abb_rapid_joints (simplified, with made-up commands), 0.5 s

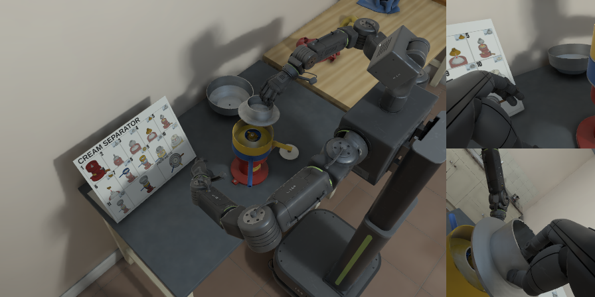R joints 85 36 -85 118 89 -30 -10, 418 83 1101, 13 44 -89, 0 90 44, 0, tips 13 32 104, 17 42 105, 3 43 103, -10 48 102, -23 57 92. L joints 94 91 -125 101 -20 27 130, 443 360 941, 4 -60 -80, -97 17 -17, 64, tips 13 -1 104, 19 -78 105, 5 -78 105, -8 -34 56, -18 -32 50. Torso joints 761. Base. Camera -141 894 2117, 42 -43 -80, -72 -70 0
T_ROB_R: MoveAbsJ [85.0,35.9,-85.0,118.2,89.5,-30.1,-10.2], v10, fine, tool0;
T_ROB_R: g_MoveTo 0.0;
T_ROB_R: Set_thumb [13.5,31.8,103.6];
T_ROB_R: Set_index [16.9,42.4,105.2];
T_ROB_R: Set_middle [3.3,42.9,103.2];
T_ROB_R: Set_ring [-10.1,48.2,101.6];
T_ROB_R: Set_little [-23.0,56.6,91.9];
T_ROB_L: MoveAbsJ [94.5,90.7,-124.9,101.5,-19.8,26.6,129.8], v10, fine, tool0;
T_ROB_L: g_MoveTo 64.3;
T_ROB_L: Set_thumb [12.8,-1.0,104.3];
T_ROB_L: Set_index [19.5,-77.7,105.1];
T_ROB_L: Set_middle [5.3,-78.1,104.8];
T_ROB_L: Set_ring [-8.1,-33.8,55.6];
T_ROB_L: Set_little [-18.0,-32.4,49.7];
Set_torso [761.4];
Set_base [0.0,0.0,0.0];

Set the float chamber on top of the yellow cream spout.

T_ROB_R: MoveAbsJ [82.6,27.4,-86.4,113.8,85.6,-28.6,-9.6], v150, fine, tool0;
T_ROB_R: Set_thumb [14.6,54.7,92.6];
T_ROB_R: Set_index [16.6,31.5,100.4];
T_ROB_R: Set_middle [3.8,37.6,100.1];
T_ROB_R: Set_ring [-9.9,47.5,101.2];
T_ROB_R: Set_little [-23.7,55.0,91.8];
T_ROB_L: MoveAbsJ [94.5,90.8,-124.8,101.6,-19.9,26.5,130.0], v10, fine, tool0;
T_ROB_L: g_MoveTo 64.2;
T_ROB_L: Set_thumb [12.1,-0.8,104.3];
T_ROB_L: Set_index [19.5,-77.5,105.1];
T_ROB_L: Set_middle [5.3,-78.5,104.7];
T_ROB_L: Set_ring [-8.2,-33.8,55.1];
T_ROB_L: Set_little [-17.8,-32.4,49.8];
Set_base [-0.1,0.3,0.0];
